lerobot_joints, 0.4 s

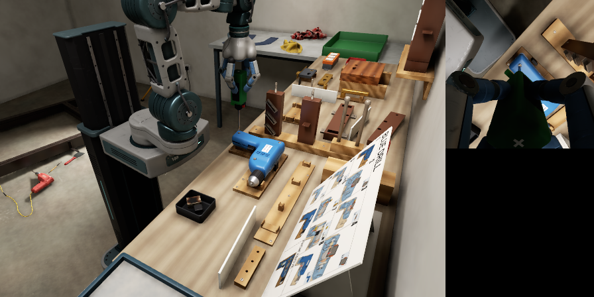R joints 10 -91 -15 115 -3 79 77, 259 225 250, -1 0 -100, 99 11 -1, 34, tips 0 -27 156, 26 0 156, 0 26 157, -27 0 156. Torso joints 575. Base. Camera 802 -539 624, -53 65 -55, 79 61 -3
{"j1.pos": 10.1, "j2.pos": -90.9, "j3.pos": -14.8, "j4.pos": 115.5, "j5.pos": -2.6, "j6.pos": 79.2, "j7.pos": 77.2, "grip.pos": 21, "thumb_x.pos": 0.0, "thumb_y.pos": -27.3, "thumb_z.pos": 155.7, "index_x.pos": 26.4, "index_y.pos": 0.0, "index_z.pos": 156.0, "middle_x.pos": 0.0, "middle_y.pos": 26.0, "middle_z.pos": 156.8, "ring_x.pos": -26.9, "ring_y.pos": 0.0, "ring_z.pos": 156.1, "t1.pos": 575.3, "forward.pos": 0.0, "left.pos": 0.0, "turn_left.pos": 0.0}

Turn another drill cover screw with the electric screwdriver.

{"j1.pos": 10.4, "j2.pos": -91.2, "j3.pos": -13.9, "j4.pos": 118.4, "j5.pos": -2.1, "j6.pos": 75.3, "j7.pos": 76.8, "grip.pos": 12, "thumb_x.pos": 0.0, "thumb_y.pos": 10.5, "thumb_z.pos": 130.8, "index_x.pos": -25.3, "index_y.pos": 0.0, "index_z.pos": 111.1, "middle_x.pos": 0.0, "middle_y.pos": -27.5, "middle_z.pos": 108.6, "ring_x.pos": 25.7, "ring_y.pos": 0.0, "ring_z.pos": 110.2, "t1.pos": 575.3, "forward.pos": 0.1, "left.pos": 0.0, "turn_left.pos": 0.0}
